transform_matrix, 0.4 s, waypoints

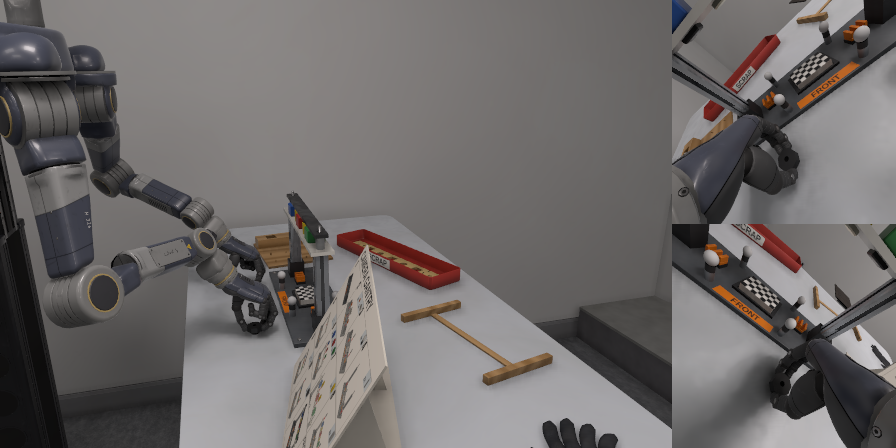R 409 -35 772, 0 0 -100, 100 1 0, 26, tips 15 24 124, 25 64 126, 6 66 125, -9 40 59, -21 40 54. L 412 215 772, 0 0 -100, -100 0 0, 28, tips 15 -24 125, 23 -67 125, 7 -67 125, -10 -40 60, -21 -39 54. Base. Camera 338 -1142 1340, 23 93 -29, 97 -24 -2
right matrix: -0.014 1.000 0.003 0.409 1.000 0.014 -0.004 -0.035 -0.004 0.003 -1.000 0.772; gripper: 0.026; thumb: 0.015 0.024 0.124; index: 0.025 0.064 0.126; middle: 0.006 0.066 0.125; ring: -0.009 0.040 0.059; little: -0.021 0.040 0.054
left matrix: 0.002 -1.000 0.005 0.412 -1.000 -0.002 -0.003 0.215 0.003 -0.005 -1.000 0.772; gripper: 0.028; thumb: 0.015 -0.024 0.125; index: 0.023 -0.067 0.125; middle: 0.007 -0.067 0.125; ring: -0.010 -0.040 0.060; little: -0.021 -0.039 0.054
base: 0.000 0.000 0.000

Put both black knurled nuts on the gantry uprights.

right matrix: -0.014 1.000 0.003 0.410 1.000 0.014 -0.004 -0.035 -0.004 0.003 -1.000 0.801; gripper: 0.012; thumb: 0.017 0.043 0.119; index: 0.023 0.054 0.123; middle: 0.006 0.057 0.122; ring: -0.010 0.041 0.056; little: -0.021 0.040 0.052
left matrix: 0.007 -1.000 0.004 0.412 -1.000 -0.007 -0.004 0.215 0.004 -0.004 -1.000 0.801; gripper: 0.013; thumb: 0.016 -0.036 0.122; index: 0.023 -0.062 0.124; middle: 0.006 -0.060 0.123; ring: -0.010 -0.041 0.058; little: -0.021 -0.040 0.052
